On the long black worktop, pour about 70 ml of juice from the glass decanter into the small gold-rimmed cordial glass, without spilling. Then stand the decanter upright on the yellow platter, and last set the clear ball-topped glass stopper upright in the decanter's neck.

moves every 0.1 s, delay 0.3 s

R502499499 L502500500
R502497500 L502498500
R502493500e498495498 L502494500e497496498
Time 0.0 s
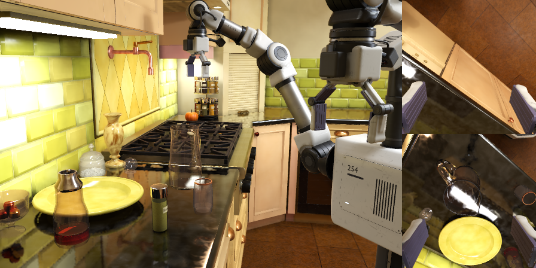C512 R496515571500600500548500412096e564499582 L555528390500600500549500413096e620501426

R502487499e499488499 L502488499e498489498
R502481499e499481499 L502482499e498483499
R502476500e497479497 L502476500e496481498
R502472500e495479495 L502472500e495482497
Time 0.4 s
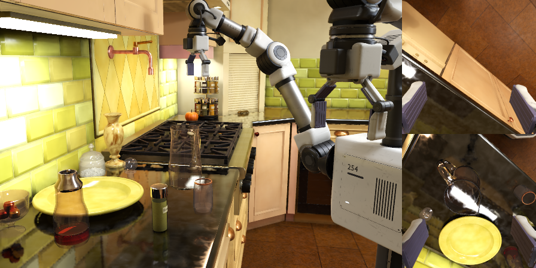C512 R496513571500600500548500412096e564498582 L555526390500600500549500413096e620500426

R502473499e496479495 L501474500e495482497
R501476499e497479497 L501477499e497480498
R502476499e498478498 L502477499e497480498
R502476500e498478498 L503476500e498479499
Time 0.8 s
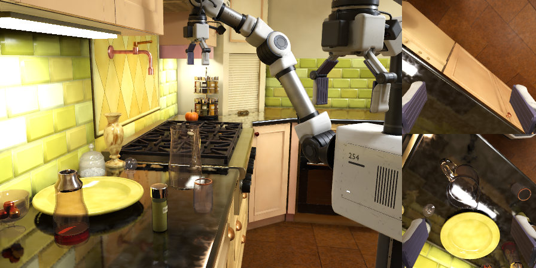C512 R496502571500600500548500412096e563490581 L555516390500600500549500413096e619492425

R503477500e498478498 L503477500e498479499
R502478500e498479498 L502478500e498480499
R502478499e497479498 L501479499e497481498
R501478499e497479498 L501479499e497480498
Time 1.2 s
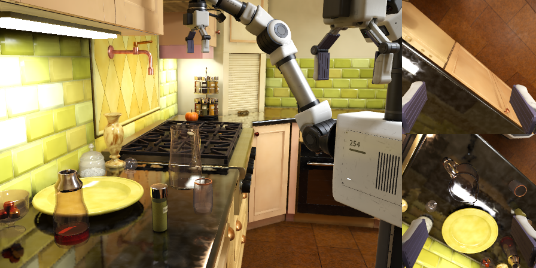C512 R496493571500600500548500412096e563480581 L555506390500600500549500413096e619482425

R502477499e498479498 L502478499e497480498
R502476500e498479498 L503477500e498480499
R503476500e498479498 L503477500e497480499
R502477500e498479498 L502477500e497480498
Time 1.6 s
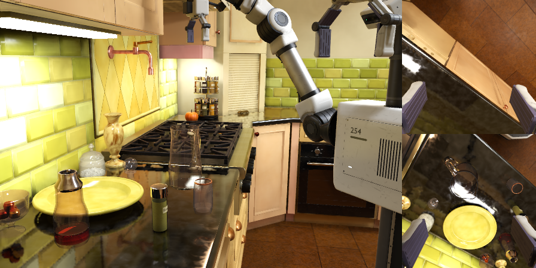C512 R496484571500600500548500412096e563471581 L555497390500600500549500413096e619473425

R502478499e497479498 L502478500e497480499
R502481499e499479500 L502482500e499479499
R502486499e501482502 L502487499e500481500
R502492500e500490501 L502493499e499490499
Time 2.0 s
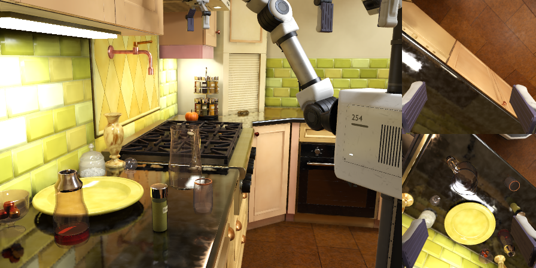C512 R496474571500600500548500412096e563461581 L555488390500600500549500413096e619463425

hold
L502500500
hold
hold
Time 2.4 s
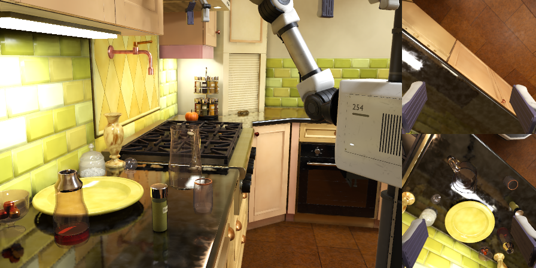C512 R496470571500600500548500412096e564454582 L555483390500600500549500413096e620455426

hold
R501500498501498501500
R498501497502495502500
R494503495502491503500
R491505493503488503500
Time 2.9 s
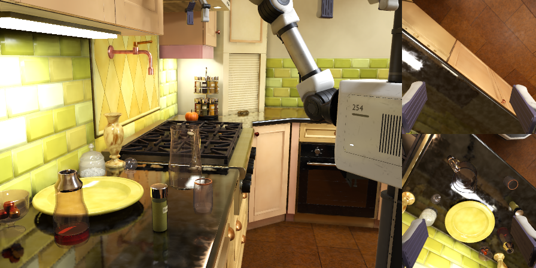C512 R496470571500600500548500412096e564454582 L555483390500600500549500413096e620455426

R489507492505485504500
R487508491505483505500
R487508491505482505500
R488507492506482504500
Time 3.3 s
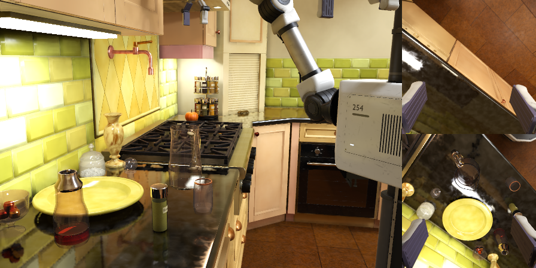C512 R493471570497600503558504419096e563454581 L555483390500600500549500413096e620456426

R488507492506482504500
R488507491506482504500
R488507491507482504500
R488507491507482503500
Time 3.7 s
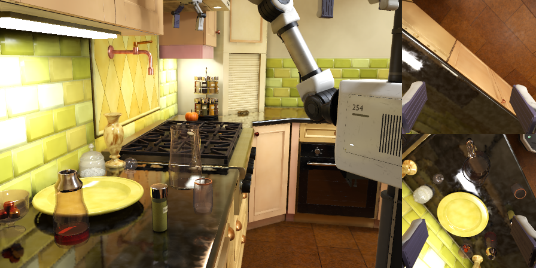C512 R487475566490599510576514437096e563453578 L555483390500600500549500413096e620455426

R489507491507482503500
R489507491507483503500
R490507491507483503500
R490507491507482502500
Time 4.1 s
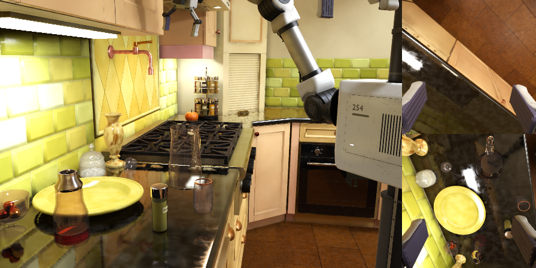C512 R481479563482597515589523461096e562453575 L555483390500600500549500413096e620455426

R490506492507482502500
R490507491508482502500
R490507491508483502500
R491507491508483501500
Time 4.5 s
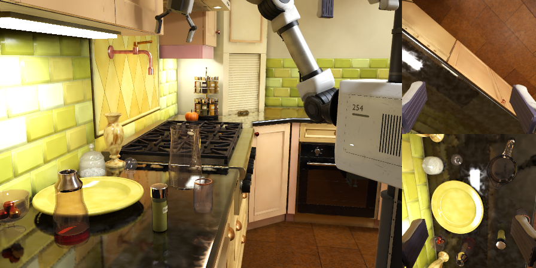C512 R475482559474595520595528488096e562452572 L555483390500600500549500413096e620455426

R491507491508483501500
R492507490508483501500
R492507490508483501500
R492506490509483501500
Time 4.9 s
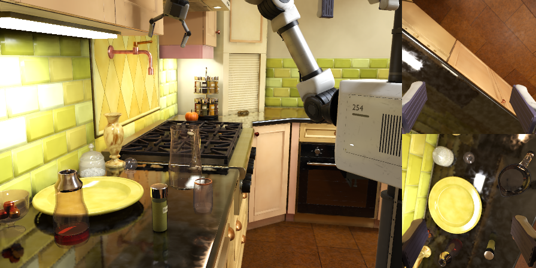C512 R470486555467592523594529516096e561452569 L555483390500600500549500413096e620455426

R492507490509482501500
R493507490509483501500
R493507490509483500500
R493506490509483500500
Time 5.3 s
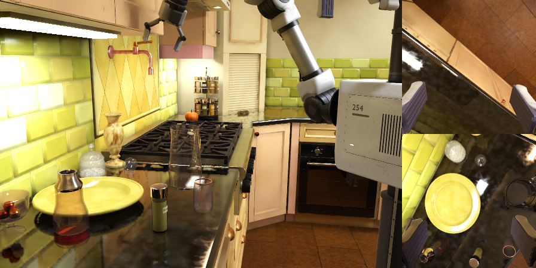C512 R466489551461588526587526543096e561452566 L555483390500600500549500413096e620455426

R493507489509483500500
R494507489509483500500
R495507489509483500500
R495508489509484500500
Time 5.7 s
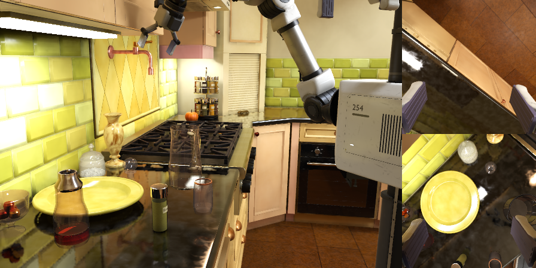C512 R462492547454585527573519566096e560452563 L555483390500600500549500413096e620455426

R495508489509484500500
R495508489510483500500
R495507488510483500500
R496508488510483500500
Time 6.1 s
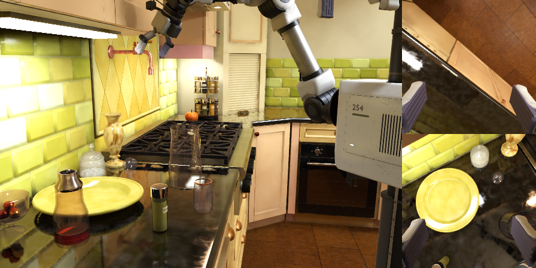C512 R459496542448581526554508583096e560452561 L555483390500600500549500413096e620455426

R497508488509484500500
R497508488509484500500
R497508488510484499500
R497508488510484499500
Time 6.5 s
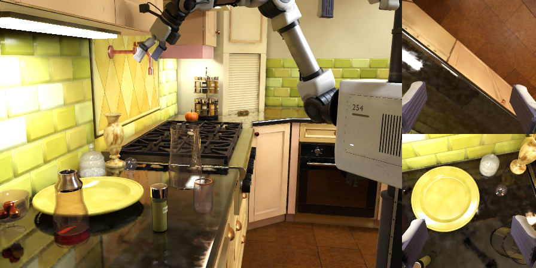C512 R456500537442578524532494595096e559452558 L555483390500600500549500413096e620455426

R497509488510483500500
R497509489510483500500
R496509489510484500500
R495509489510484500500
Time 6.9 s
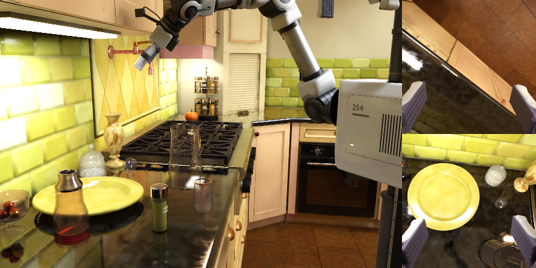C512 R454504532438575522509480597096e559453555 L555483390500600500549500413096e620455426

R495509489510484500500
R495509489510484500500
R494509489510483500500
R493509490510483500500
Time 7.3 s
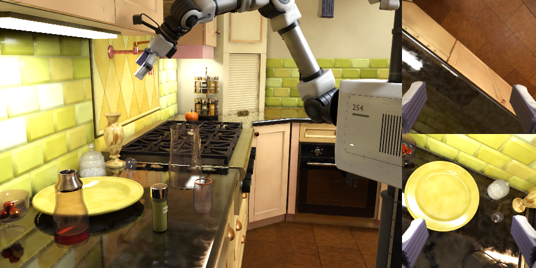C512 R452508527433573517486465593096e558453553 L555483390500600500549500413096e620455426

R492509490510484501500
R492509490510484501500
R492509491510484501500
R491509491511484501500
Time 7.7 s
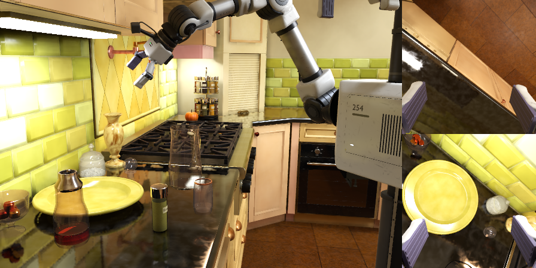C512 R449512523430571512465452580096e555455551 L555483390500600500549500413096e620455426

R491509491511484502500
R492509491510484502500
R492509491510484502500
R492509491510484502500
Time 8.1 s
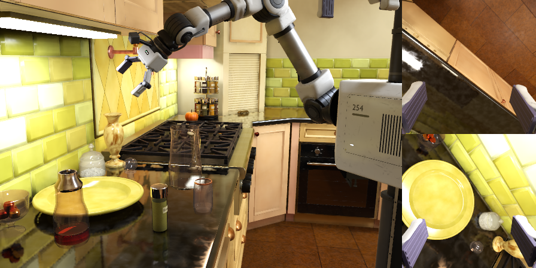C512 R444517518428569506449440561096e552457550 L555483390500600500549500413096e620455426

R493510491511485502500
R493510491511485502500
R493510491511484503500
R493510491510484503500
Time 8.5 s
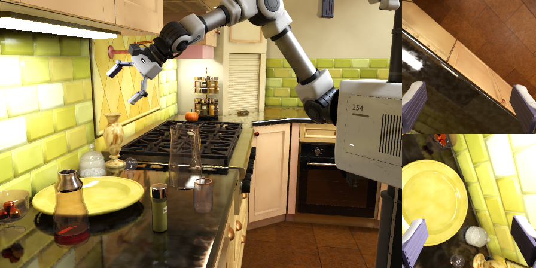C512 R440521514425566499438431538096e548460549 L555483390500600500549500413096e620455426

R494510492510484503500
R495510492511485503500
R495510491511485504500
R496510490511485504500
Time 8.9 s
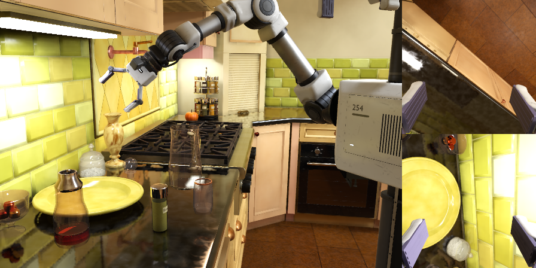C512 R436526510424565493435425511096e545463548 L555483390500600500549500413096e620455426

R496511491511485504500
R496511491511484504500
R497511491510484504500
R497510491510485505500
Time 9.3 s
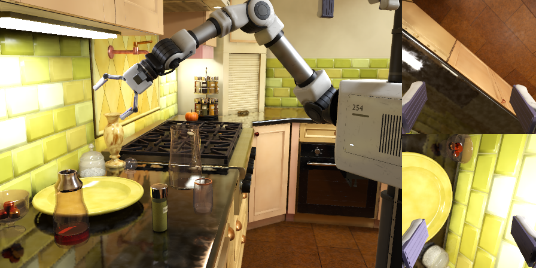C512 R433531506423563486439422485096e541466546 L555483390500600500549500413096e620455426

R498511491510485505500
R498512491511485505500
R499512492511485506500
R500512492510485506500
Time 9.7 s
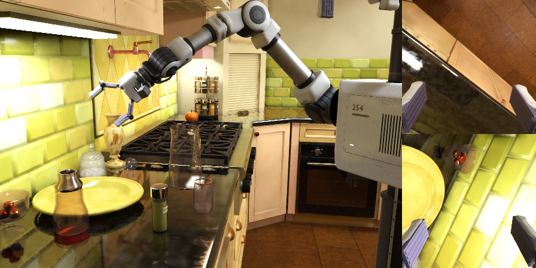C512 R431535502424561478450423459096e538469546 L555483390500600500549500413096e621455426

R500512491510485506500
R500512492510485506500
R501513492510485506500
R501512492510485507500
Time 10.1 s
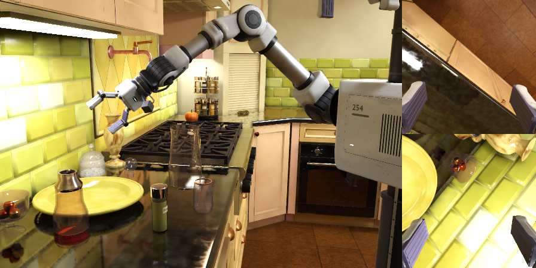C512 R429541499425559471468428438096e535472545 L555483390500600500549500413096e621455426

R502513492510485507500
R502512492510485507500
R503513492510485507500
R504512492509486507500
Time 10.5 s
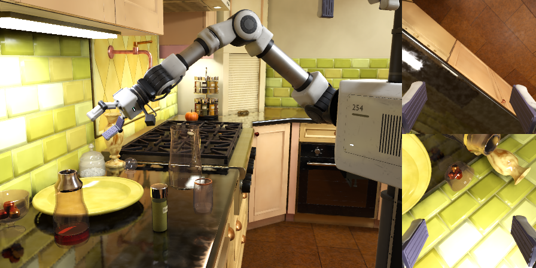C512 R428546495427557463489437423096e531476544 L555483390500600500549500413096e621455426

R504508495505492505500
R503503499502497502500
hold
hold
